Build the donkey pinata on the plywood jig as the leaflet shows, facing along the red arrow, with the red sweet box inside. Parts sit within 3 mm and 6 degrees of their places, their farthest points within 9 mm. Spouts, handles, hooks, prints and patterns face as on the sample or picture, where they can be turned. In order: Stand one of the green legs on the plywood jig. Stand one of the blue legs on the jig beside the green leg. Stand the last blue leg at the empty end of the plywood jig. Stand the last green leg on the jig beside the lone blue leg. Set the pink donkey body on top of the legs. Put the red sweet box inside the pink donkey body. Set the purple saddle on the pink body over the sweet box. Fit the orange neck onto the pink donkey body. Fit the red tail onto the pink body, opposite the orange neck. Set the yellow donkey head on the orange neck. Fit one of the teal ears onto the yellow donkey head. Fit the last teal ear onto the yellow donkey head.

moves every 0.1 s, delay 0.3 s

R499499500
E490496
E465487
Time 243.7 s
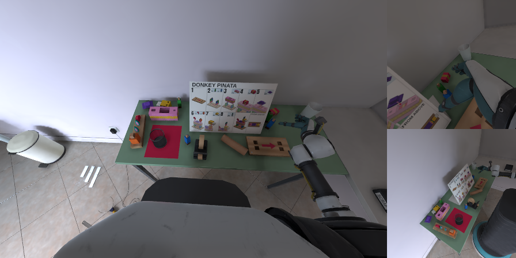C557 R627639352465552578591501540096t515488623i521606624m504606625r487607622l472604602e602610226 E503557

R499498500 E433475
E410466
E406464
E423471
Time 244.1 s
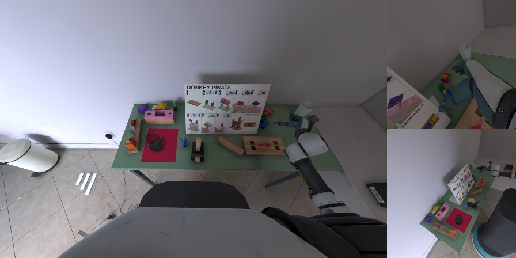C555 R612640366456552573586502551096t515488623i521606624m504606625r487607622l472604602e601611238 E496554

hold
hold
hold
hold
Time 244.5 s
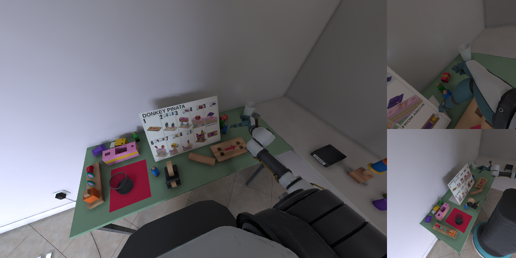C547 R559643394433552554563502577096t515488623i521606624m504606625r487607622l472604602e593613271 E476547

hold
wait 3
Ri498500500m500487500r500495501
Ri496500500m500461491r500472499l501485506
Ri495500500m501444468r501440477l505454502
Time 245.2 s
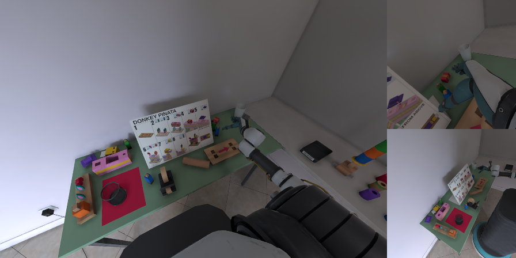C547 R555643395432552552561502579096t515488623i521606624m504606625r487607622l472604602e592614273 E475546

Rm502454454r502441452l507437477
Ri498500500m502477460r505466447l506453454
Rm501494479r503492468l504481457
Rr500500492l500499479
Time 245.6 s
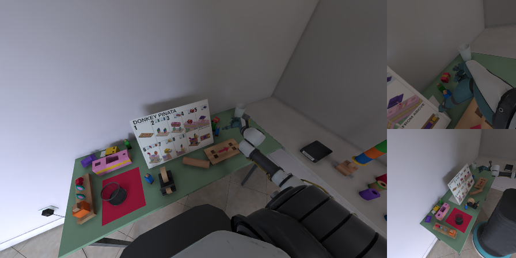C547 R555643395432552552561502579078t515488623i517605624m505556605r485559611l473571609e592614273 E475546

Rr500500498l501500496
R499494500500500499500t500509501i500491501m500500499r499501498l501501498
R500483501498499497500t500512501i500489501
R500472503496498494500t500514501i500486501l500501498
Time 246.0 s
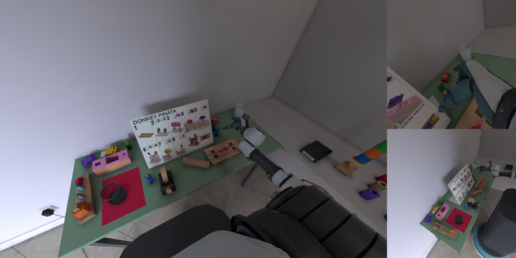C547 R555643395432552552561502579072t515488623i516605624m506544575r491540569l478538562e592614273 E475546

R500464506493497490500t500512500i500487500
R500461507491495487500t500512500i500488500
R499462507490495486500t500508500i500492500m500500499r500500499l500500499
R499463507490495486500t500502500i500497500m500499500
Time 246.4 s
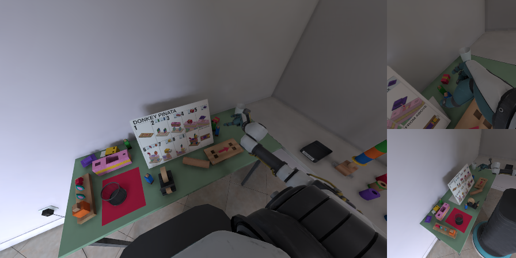C547 R555633397436560547560501580048t515503624i516589625m506544574r490540566l479539560e598605278 E475546

R499463507491495485500t500507500i500493500m500500499
R500466506492496487500t501517498i501483498m500500497r500500497l501500498
R500470505493497490500t500502500i500498500m500500501r500500501l501500500
R500479504496498493500t499496500i499507500r500500501l500500501
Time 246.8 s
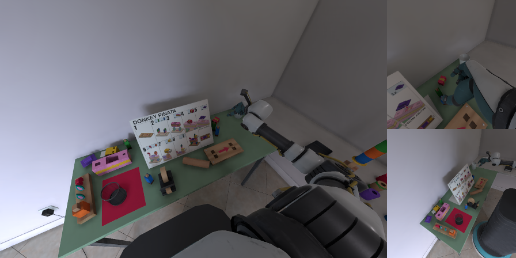C547 R556621399445576534554501584037t515510624i516582625m506543574r490540566l478539559e601596285 E475546

R499489501t499491501i499511501m500500502
hold
R500499499500500500500
hold
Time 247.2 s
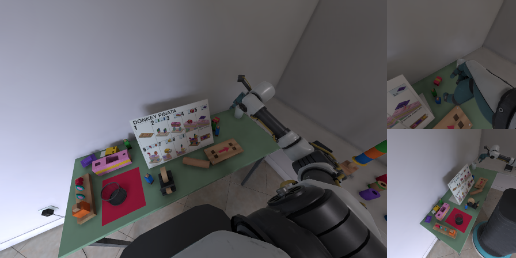C547 R557610401455585526551501586033t515513624i515580625m506543574r490540566l478539560e595596295 E475546

hold
R498498499
hold
R499494499e500495500
R499486499e500488500
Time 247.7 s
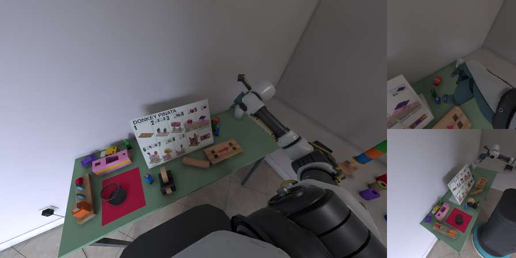C547 R557610401455585526551501586036t515512625i515582625m506543574r490540566l478539560e595596295 E475546

R499479499e499481500
R499478499e498480500
R499483499e499483500
R499492499e499491500
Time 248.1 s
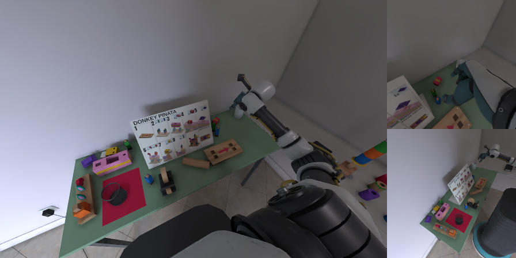C547 R557610401455585526551501586036t515512625i515582625m506543574r490540566l478539560e594596295 E475546

hold
hold
hold
hold
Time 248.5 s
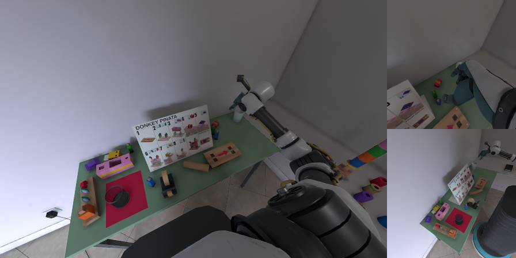C546 R556611402455585526551501586036t515512625i515582625m506543574r490540566l478539560e593598296 E475546

hold
B500501504
B500502512
B499503523
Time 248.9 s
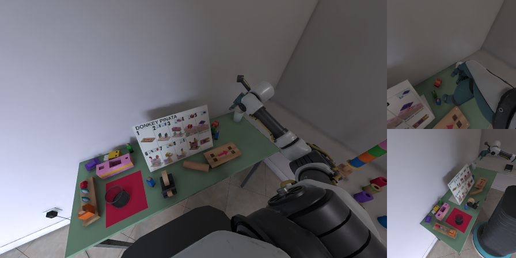C546 R556611401455585526551501586036t515512625i515582625m506543574r490540566l478539560e593597296 E475546

B499504534
B498506543
B498508552
B498509560
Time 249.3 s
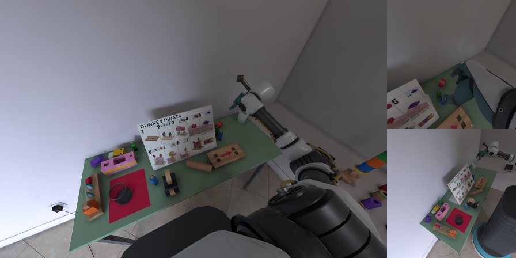C546 R556611401455585526551501586036t515512625i515582625m506543574r490540566l478539560e593597296 E475546

B498509567
B497510572
B497511576
B497511579
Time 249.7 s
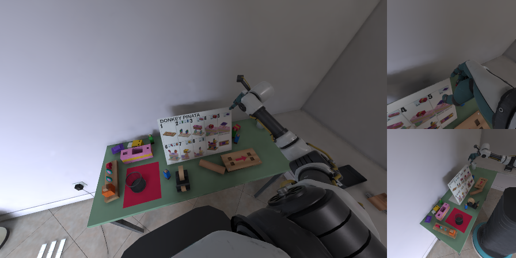C546 R556611401455585526551501586036t515512625i515582625m506543574r490540566l478539560e595597293 E475546

B497511580
B496511580
B497511578
B497511573
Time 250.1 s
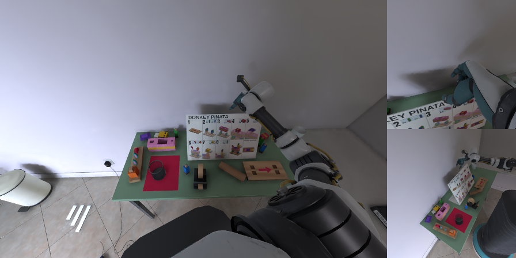C546 R556611401455585525551501586036t515512625i515582625m506543574r490540566l478539560e596597293 E475546

B497510569
B497509565
B498508558
B499507549
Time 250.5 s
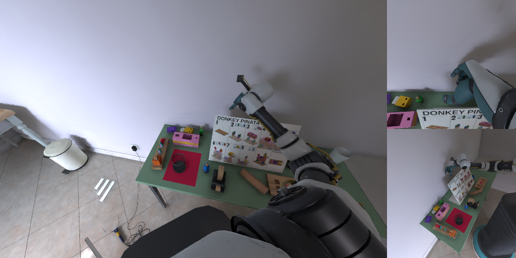C546 R556611401455586525551501586036t515512625i515582625m506543574r490540566l478539560e593597295 E475546

B499506540
B499504531
B499503521
B499502510
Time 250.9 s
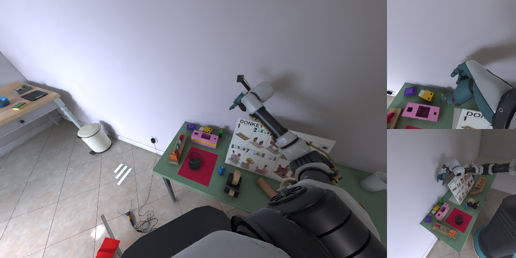C546 R556611402455586526551501586036t515512625i515582625m506543574r490540566l478539560e595597294 E475546

hold
hold
hold
hold
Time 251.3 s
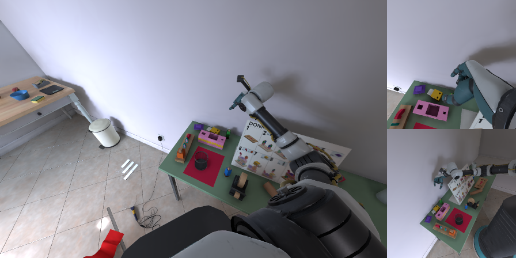C546 R557611402455586526551501586036t515512625i515582625m506543574r490540566l478539560e594597296 E475546

hold
R500509502498499496500
R501520504496498492500
R501529506494496489500
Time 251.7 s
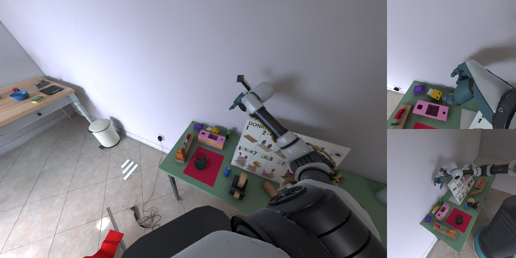C546 R556611401455585526551501586036t515512625i515582625m506543574r490540566l478539560e593597296 E475546

R502532507493495486500
R501533507492495485500
R501532506493496484500
R501531505493496484500
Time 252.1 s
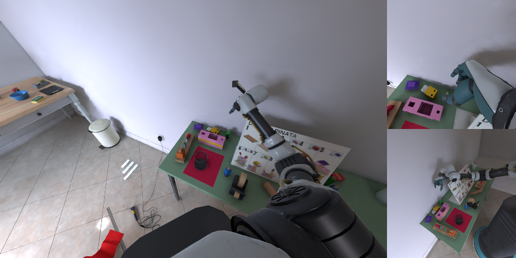C546 R558621403465592518547501588036t515512625i515582625m506543574r490540566l478539560e585604298 E475546

R501530505493495484500
R501529505494495484500
R501530505494495483500
R501530505494495483500
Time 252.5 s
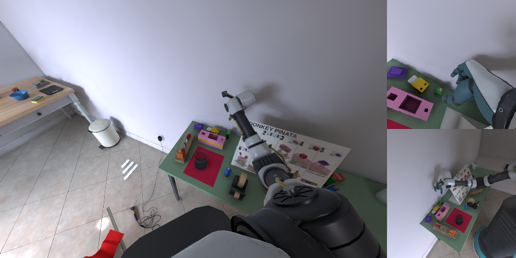C546 R560637406489599504540501592036t515512625i515582625m506543574r490540566l478539560e565612305 E475546

R501531505495495483500
R502533505496496484500
R502533505496496485500
R502529504497496487500
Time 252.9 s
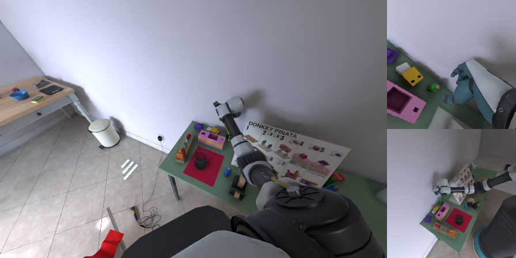C546 R561649408510599495534501594036t515512625i515582625m506543574r490540566l478539560e554613307 E475546

R501521502498497491500
R501510500
R500502499500500499500
hold
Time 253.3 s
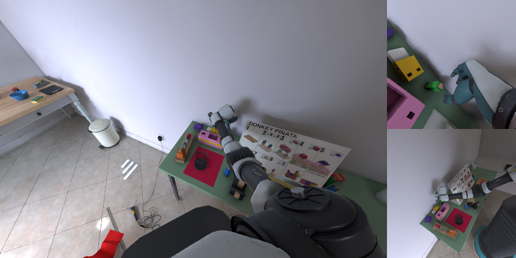C547 R563663410531595490528500596036t515512625i515582625m506543574r490540566l478539560e544612311 E475546

hold
hold
hold
R500497498
R500496497
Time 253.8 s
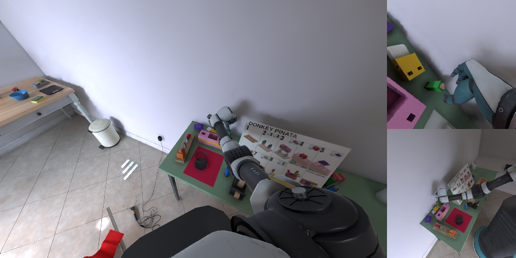C546 R564665411533594490528500596036t515512625i515582625m506543574r490540566l478539560e542611312 E475546

hold
R499497498
hold
hold
R499505498t500506500i500495500
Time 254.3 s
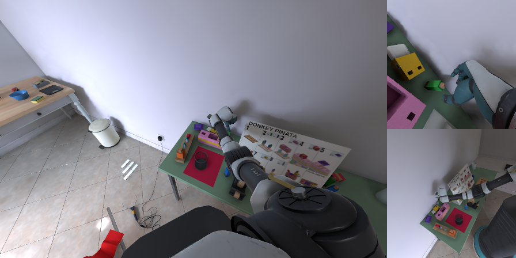C546 R564664410532594490528500596036t515512625i515582625m506543574r490540566l478539560e542612311 E475546

R500513498500501499500
R500519498500502500500t500506500i500495500
R500521498t500504500i500495500
R499519498t500504500i500495500
R499513498t500504500i500495500
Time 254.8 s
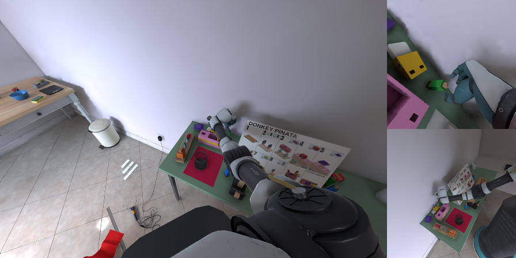C546 R564668410533594490529500596029t515516625i515577625m506543574r490540566l478539560e541611312 E475546

R499506498t500504500i500495500
Rt500505500i500495500
Rt500505500i500495500
Rt500505500i500495500
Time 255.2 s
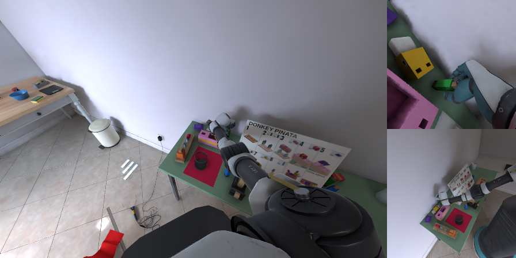C547 R564676410532594489530501595022t515521625i515572626m506543573r490540566l478539560e539609314 E475546

Rt500505500i500495500
Rt500506500i500494500
Rt500500499i500494500
Rt500500499i500494500
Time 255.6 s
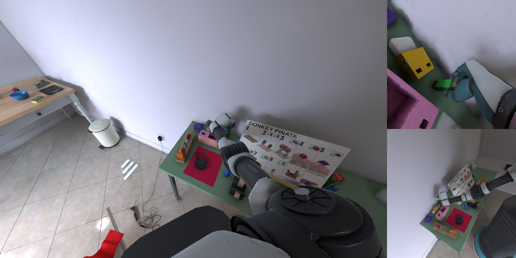C546 R564676410532594490530500595014t515526625i515566626m506543573r490540566l478539560e539608315 E475546

Rt501511497i501491497r500500499l501500499
Rt502521495i503485494m500500497r500500497l501500497
Rt503528491i504479491
Rm500500497r500500497l501500497
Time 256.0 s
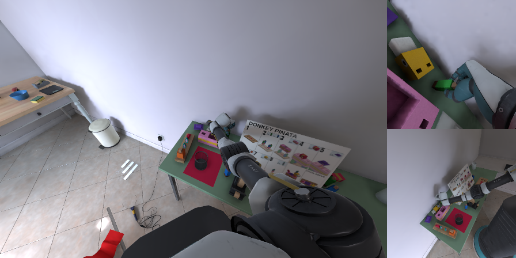C546 R564676410532594490530500595012t515526624i515562626m506543573r490540566l478539560e539608315 E475546

Rt502521493i502481493m500500497r500500497l501500498
Rt501514497i501488496m500500497l501500498
Rt501511497i501490497m500500497r500500497l500500498
Rm500500497l500500498
